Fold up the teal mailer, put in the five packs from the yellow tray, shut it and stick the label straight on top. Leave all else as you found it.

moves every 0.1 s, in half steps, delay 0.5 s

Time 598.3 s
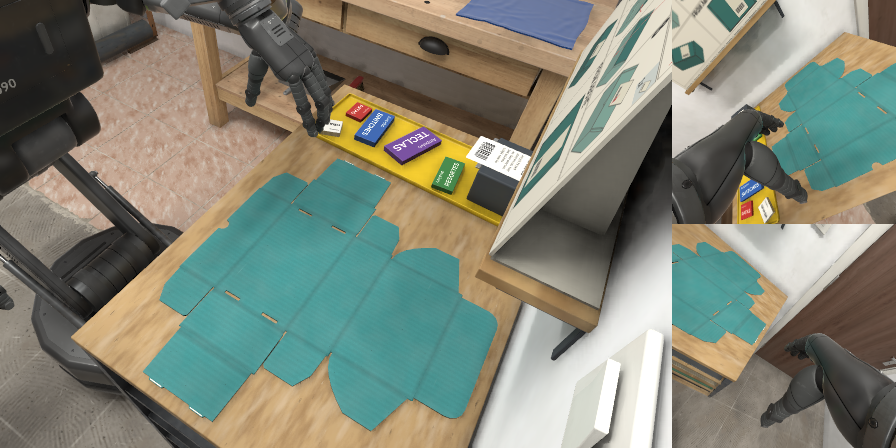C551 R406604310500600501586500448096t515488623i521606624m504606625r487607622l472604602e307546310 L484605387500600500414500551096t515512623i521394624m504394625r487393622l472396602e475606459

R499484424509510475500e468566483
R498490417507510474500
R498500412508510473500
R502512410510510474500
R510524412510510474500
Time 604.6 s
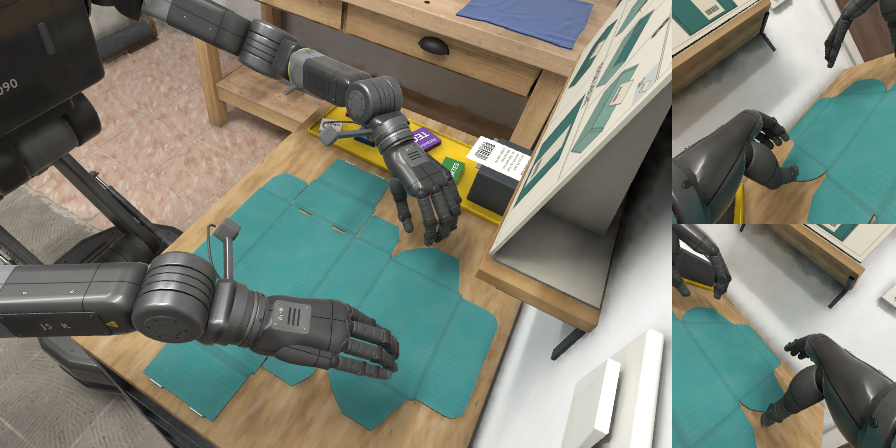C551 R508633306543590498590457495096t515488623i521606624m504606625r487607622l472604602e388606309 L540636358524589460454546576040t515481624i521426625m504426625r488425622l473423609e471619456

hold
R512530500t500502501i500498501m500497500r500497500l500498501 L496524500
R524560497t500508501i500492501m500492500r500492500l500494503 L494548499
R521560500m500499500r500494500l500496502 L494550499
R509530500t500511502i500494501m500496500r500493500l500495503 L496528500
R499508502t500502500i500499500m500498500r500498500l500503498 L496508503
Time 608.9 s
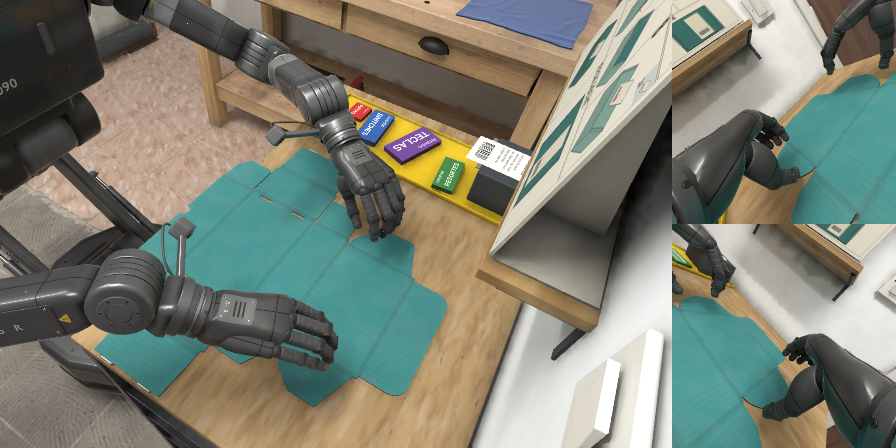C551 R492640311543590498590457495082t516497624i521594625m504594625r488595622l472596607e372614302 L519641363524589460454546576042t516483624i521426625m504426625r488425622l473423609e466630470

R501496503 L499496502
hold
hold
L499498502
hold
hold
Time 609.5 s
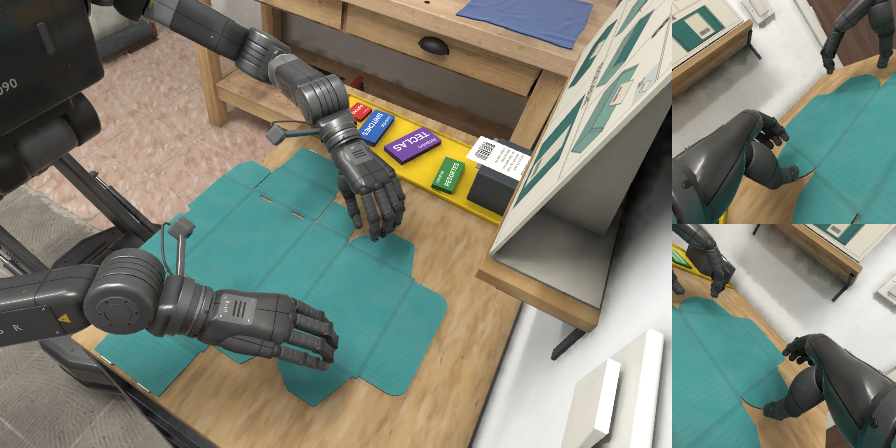C551 R493640311543590498590457495080t515499624i521594625m504594625r488595622l472596607e373614302 L520641363524589460454546576040t515481624i521426625m504426625r488425622l473423609e466630469

B496500500
B485501500
B474502499
B470502499
R493490505 B479501499
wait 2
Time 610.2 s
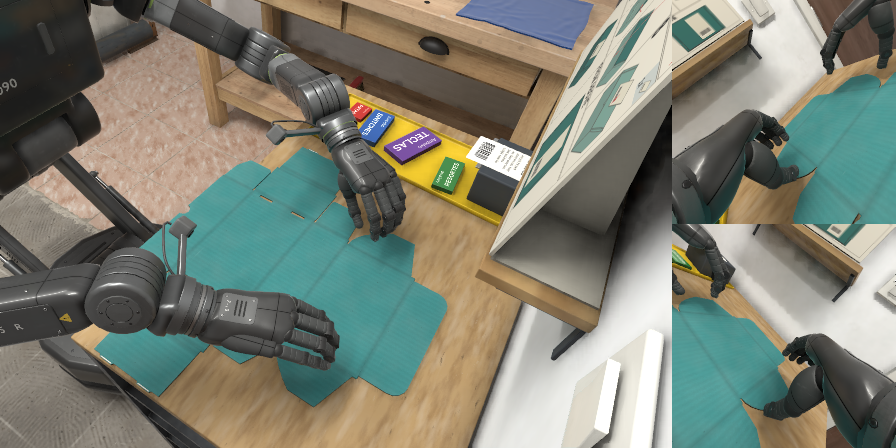C551 R493640311543590498590457495080t515499624i521594625m504594625r488595622l472596607e371613303 L519642363523589460454546576040t515481624i521426625m504426625r488425622l473423609e464630471

hold
hold
hold
hold
hold
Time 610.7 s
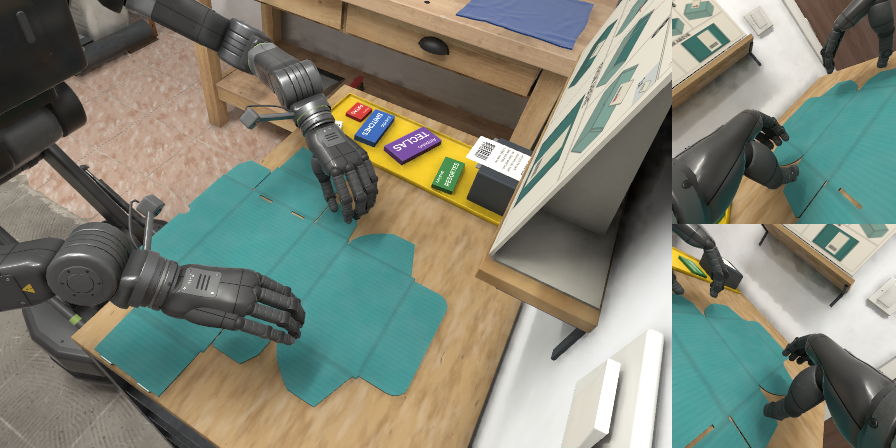C551 R483638317543590497590456495080t515499624i521594625m504594625r488595622l472596607e364613308 L510640369524588460455547576040t515481624i521426625m504426625r488425622l473423609e457630475

hold
hold
hold
R482500515492478507500t500503500i500495500m500497500r500497500l501495502 L447498517506498497500t500503500i500497500m500496500r500497500l500497500
R467504530483454514500t500505500i500494500m500495500r500495500 L400502532512496495500t500504500i500496500r500496500l500496500
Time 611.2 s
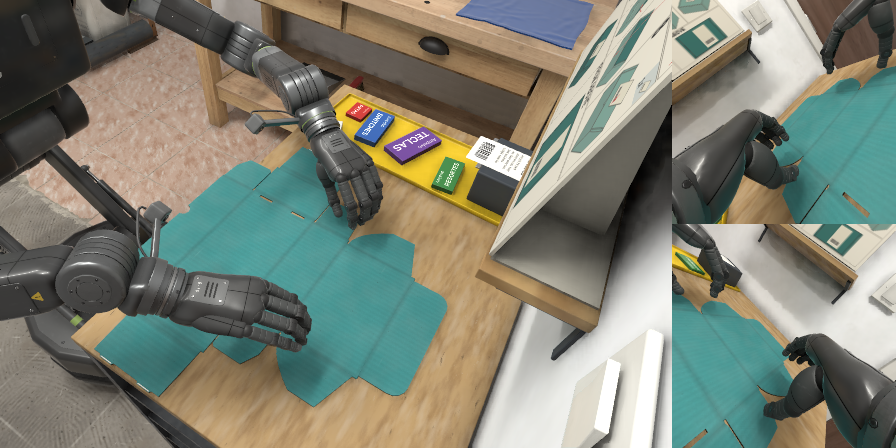C551 R484639317543590498590457495080t515499624i521594625m504594625r488595622l472596607e364613308 L511641369524588460454547576040t515481624i521426625m504426625r488425622l473423609e458630475

R459504537479442518500t500505500m500495500r500495500 L373504540514496492500
R459506537479442518500i500497500m500499500 L376502539516496493500
R459508537479440518500t500512500i500493501m500497500r500498500 L376504539515496494500
R461508538478440520500t500501500i500500501m500499500r500499500 L377506537515496494500
R461506538478442520500 L374506538517496494500
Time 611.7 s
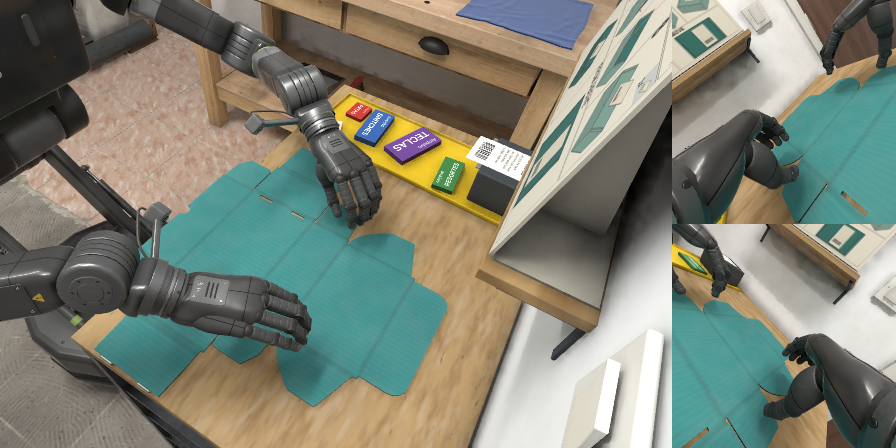C551 R482640318540592498592460505077t515500624i521592625m504593625r488593622l472594607e363610306 L505642370525589463454545577043t515482624i521424625m504424625r488423622l473421609e456633479

R460506540479442518500 L373506540517496494500
R460508540480442519500i500501499 L373504540517496494500e487520482
R464508537480444519500 L381506537515496494500e488520473
R476504523486464513500 L425502525
hold
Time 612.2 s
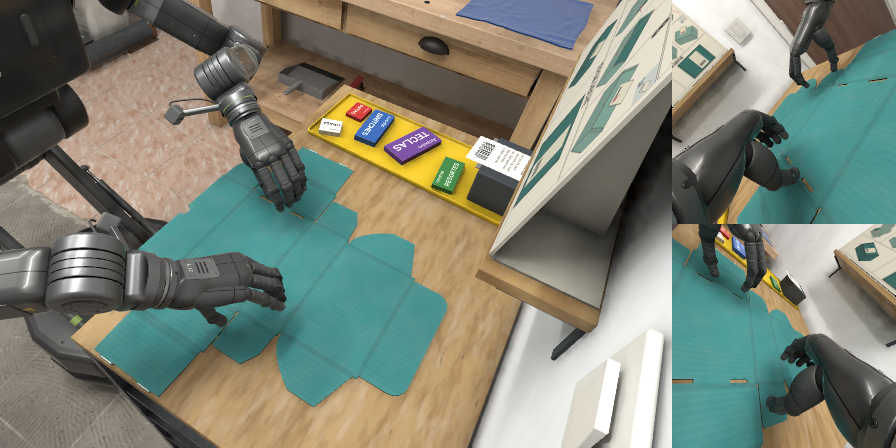C551 R472643327526597497580480556063t515509625i521586626m504588625r488589622l473591609e365607307 L474643381532591474454539580048t515485624i521422625m504422625r488421622l473419609e450640485

L495498502
L498498499503500499500
hold
L499498502
R503506504 L501502507
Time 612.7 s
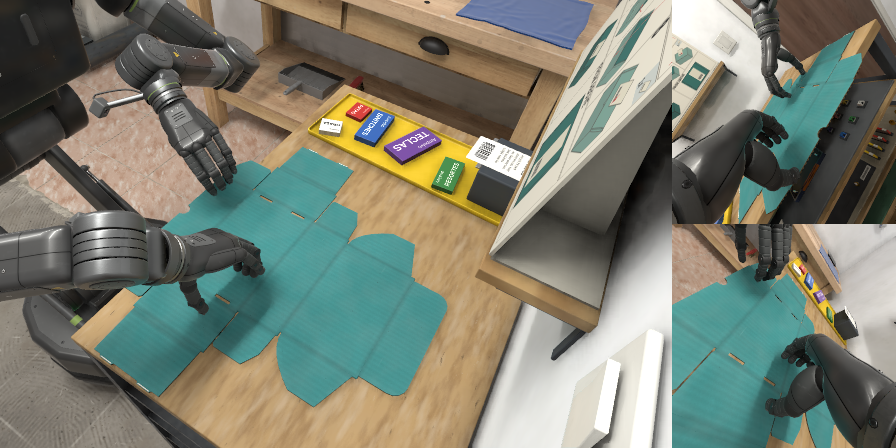C551 R464645335515598491552500586068t515505624i521588625m504588625r488589622l473591609e371604309 L449645389537592484453533582048t515485624i521422625m504422625r488421622l473419609e447644481

R508520507 L504512514
R509530509 L504526514
R505526507 L504538509
R501520503 L507534499500502500500
R498526499i500502501 L514520492
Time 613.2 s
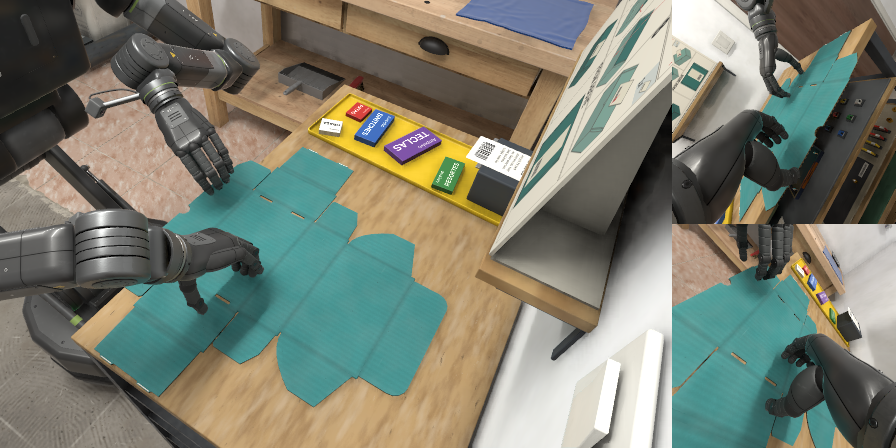C551 R464645335515598491552500586068t515505624i521588625m504588625r488589622l473591609e371605309 L449645389537592486453532583048t515485624i521422625m504422625r488421622l473419609e447644481

R498528499i500503501 L521504487
L528502483
Rt501501500i501504501 L527496485
Ri502505500 L519488490
Ri502505500 L516476493t498497500
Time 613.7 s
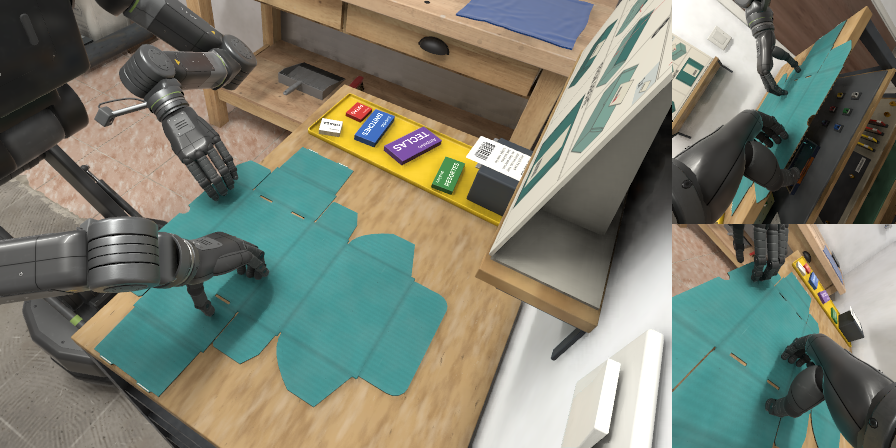C551 R465649336516598492552499586067t515505624i521586625m504588625r488589622l473591609e372607311 L450651391537592485454532583048t515485624i521422625m504422625r488421622l473419609e445645487

Ri502505500 L516462493t498495500
Ri502505500 L521452487504502505500t498496500i500497500m500497500r500498500l500497500
Ri503505500 L526446478510508510500
L533444470515512515500t498496499i500495500m500495500r500495500l500496500
L539448467518512517500l500497500
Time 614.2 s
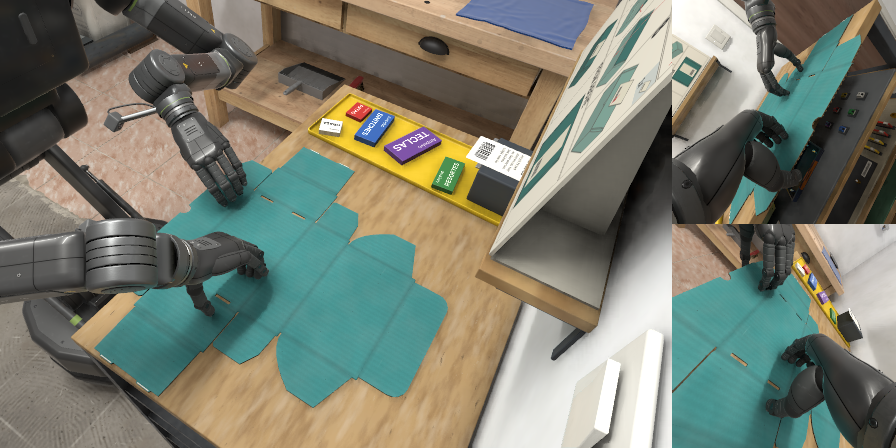C551 R465649336516598492552498585067t515505624i520586626m504588625r488589622l473591609e372607311 L454651388537592485454532583052t516489625i521422625m504422625r488421622l473419609e446644485

Ri504506501 L544458462517512519500t498495500i500495500m500495500r500494500
Rt499500501 L550468459515514518500
Ri505506501 L555482455515514518500t499497500i500495500m500495500r500495500l500497500
Ri505506500 L555498455516514516500
Rt498499500 L555510455516512516500t500498501i500495500m500495500r500495500l501496499
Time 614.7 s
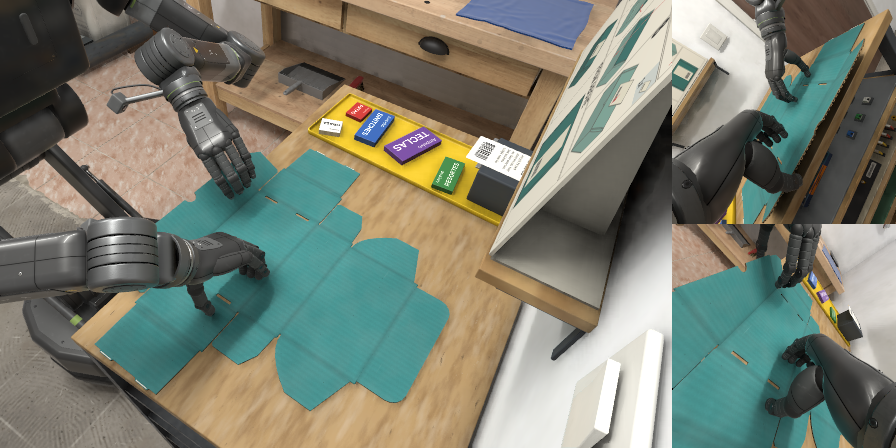C551 R466649336516598491553499585067t516506624i519587625m504588625r488589622l473591609e372607311 L460640384529595491457522587062t515495624i521418625m504418625r488418622l473415609e454635475

Rt499502500i502504499m500499500 L553522458515512515500m500496500l500495498
Rt499509500i501500500m500497500 L543532464513512514500t500497501
Rt500516499i500496500m500496500 L535538474511510513500
Rt500513499 L524540481509508509500l500500501
Rt500509500i501497500m500499500 L514542492t501495501
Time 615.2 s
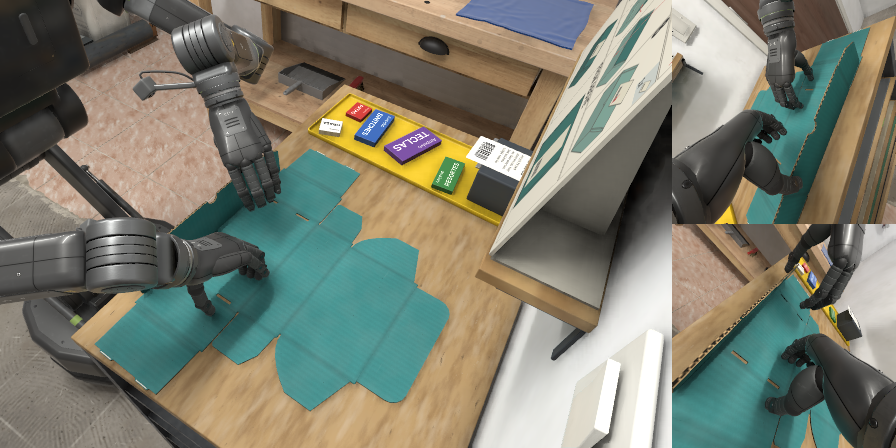C551 R466649336516598491553499585066t516507625i520588626m504588625r488589622l473591609e372607311 L472636375514599504465501594070t514497624i521412625m504412625r487411622l472411609e459626461

R505514507t501503500i502496500m500501500 L508548498t500491501l500501500
R517484519t501500500m500502500 L508560502t500489501
R522466505507504499500t502512499i502493500m500495499r500491500l500491501 L508560502t499486501l500498499
R519458462520516488500t502524496i500488500m500490499e484494487 L506550506t500484501
R509472425532524483500t502533492i500483498m500487498r500491500l500492500 Lt500482502
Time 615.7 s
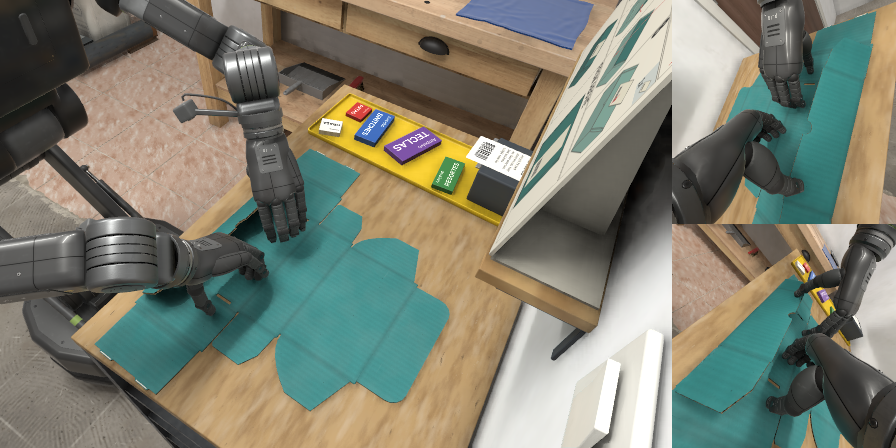C551 R465649336516598491552499585060t514511624i519589625m504585625r488589622l473591609e372607311 L480642367504599514474487596080t515503624i521409625m504408625r487408622l472406607e459623453

R506480410535526483500t499496501i500498500m500499501r500499500l500499500 Lt500480501
R507480413535526483500t498489503i500499500m500497501r500495500l500497500 Lt501479501
R507480413535526483500i500500501m500497501r500495500l500496500 Lt502478501
R504486431527520485500m500495500l500497500 Lt502477501
R504494463514512492500t501507499i500497500m500499500r500495500l500495500 Lt502476501
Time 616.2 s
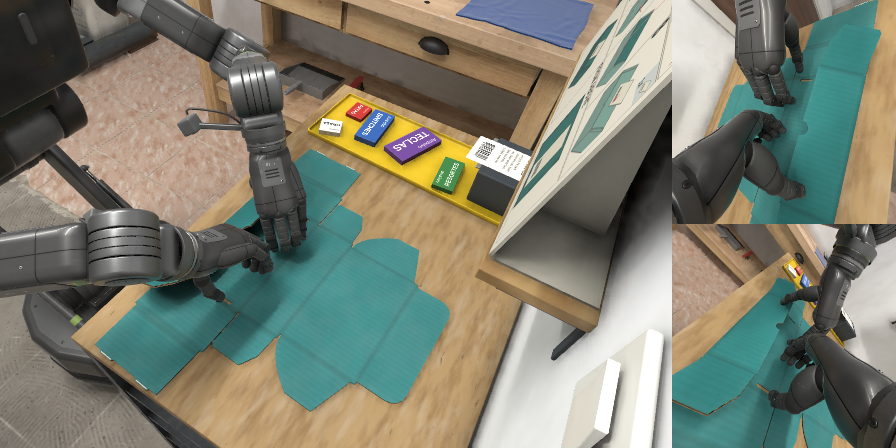C551 R468643333520598498558490581036t516527623i521578625m504579625r488581622l473582610e371607310 L480646367504598517473485595082t515506623i521409625m504408625r487408622l473410609e458623452

Rt502518496i500492498m500497499 Lt502475501
Rt500499500i500499500m500499500l500496500 L506542506t503473500
R504502500i500501500 Lt503472500
Lt503471500l499497499
Lt503471500
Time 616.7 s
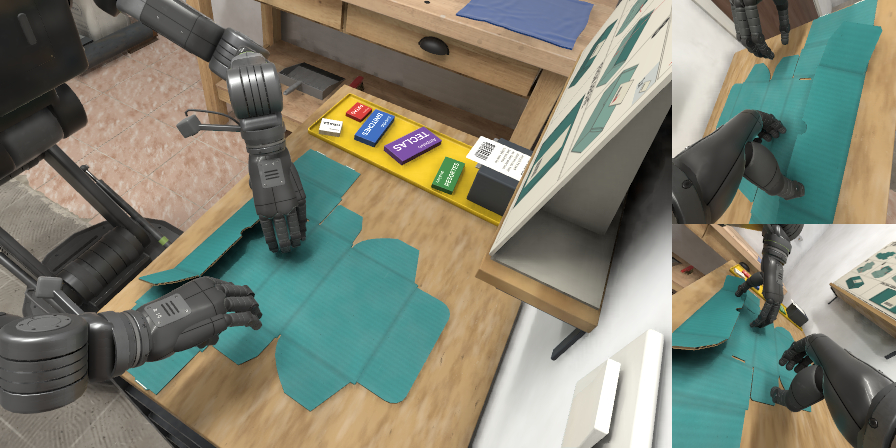C551 R469638314536591519568460561034t515522624i521572625m504572625r488575622l473578609e364612307 L480646367504598518473484595081t514505623i521409625m504408625r487408622l473410609e458623452

Lt503470499
Lt503469499
Lt504468499
Lt504468499
Lt504468499
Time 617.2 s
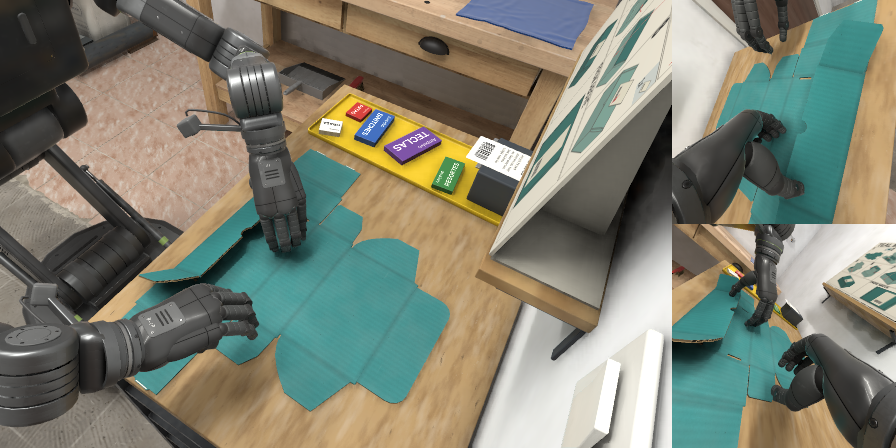C551 R469638314536591519569460561033t515523624i521571625m504571625r488572622l473574609e364612307 L480646367504598518473484595080t514503624i521409625m504408625r487408622l473409608e458623452

Lt504467498
Lt504466498
hold
hold
hold
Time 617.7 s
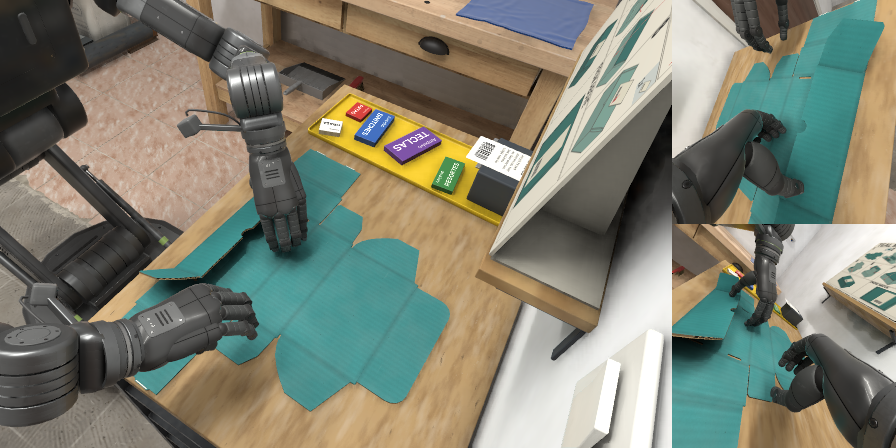C551 R469638314536591519569460561033t515523624i521571625m504571625r488572622l473574609e364612307 L480646367504598518473484595078t514502624i521409625m504408625r487408622l473408608e458623452

R506520494502502501500 L504540500485502498500t502486501i500501500m500501500r500502500l500501500
R506540489502506501500 L504542500479502497500t501485501i500505500m500503500
R506554494 L504544500477502496500t502477500i500509500m500505500r500502500
R505548498e498514504 L504546505479502497500t503466499i500513500m500507500
R507532504 Lt504462498i500511500m500506499
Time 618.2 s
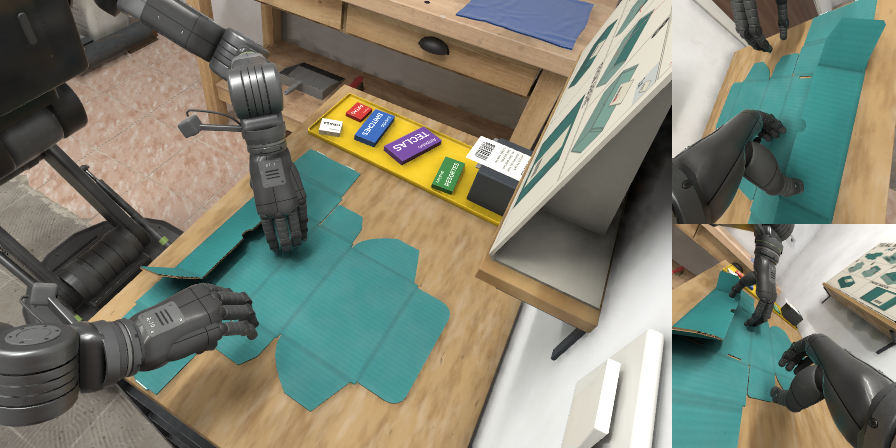C551 R469638314536591519569460561033t515523624i521571625m504571625r488572622l473574609e364612307 L480647368504598518473484595077t514501624i521409625m504408625r487408622l473408608e458623452

R509512505 Lt504464499m500505500
R513506509499500502500 Lt504492501i500489500m500495500
R516506513 Lt504492501
R518504517 L508546502488502500500t505490501
R515504518 L506544506t506487501
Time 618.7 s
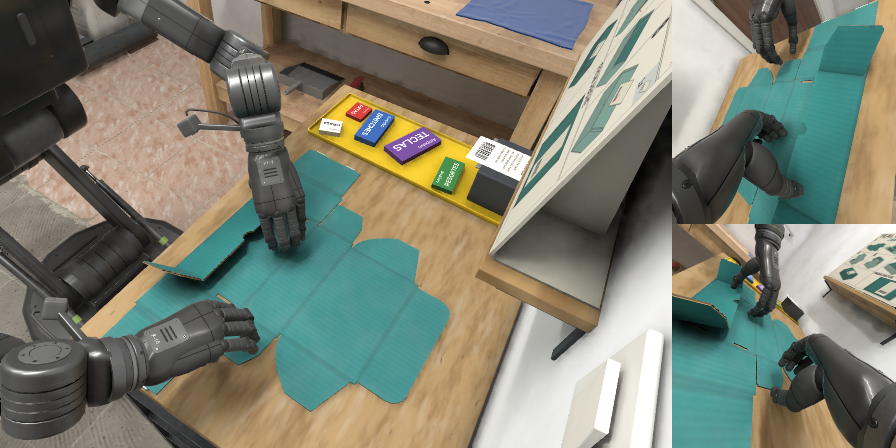C551 R469647313536591519571460558033t515523624i521571625m504571625r488572622l473574609e364616308 L480647367506599510474492596072t512504624i521420626m504414625r488410622l473412609e458626456

R512504516t501499501 Lt506484501
R509504509 Lt507482501
R508498507t503503500 Lt507481501
R508488507t504505500 Lt507480500
R510472510 Lt508478500
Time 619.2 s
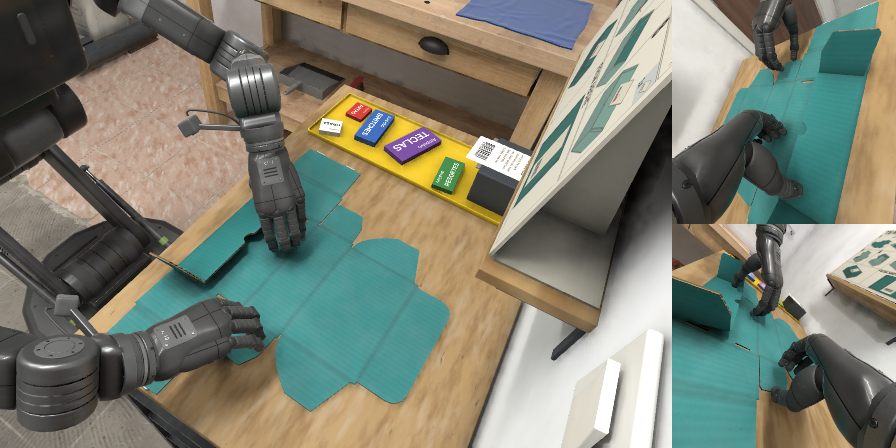C551 R471647315536591518571460558034t514522624i521571625m504571625r488572622l473574609e365615309 L480647366507599509473493596079t512505623i521411626m504411625r488410622l473412609e457626456

R513458514t505508499 Lt508477500
R517456523t505510499 Lt508476499
R524460531t506512498 Lt508475499
R530470541t506513498 Lt508475499
R534482551t507515498 Lt508474499
